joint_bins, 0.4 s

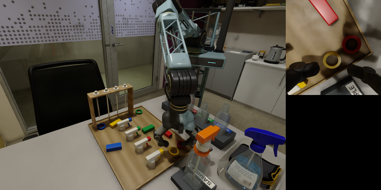R joints 22 65 39 73 -40 56 -85, 874 7 51, -2 5 -100, -31 95 5, 51, tips 0 -38 160, 30 125 157, 0 36 162, -30 125 157. Torso joints 487. Base. Camera 1329 19 508, -84 -29 -47, -33 94 2

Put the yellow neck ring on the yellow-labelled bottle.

127 132 125 128 127 124 128 85 128 128 128 128 128 128 128 128 128 128 128 128 128 128 128 128
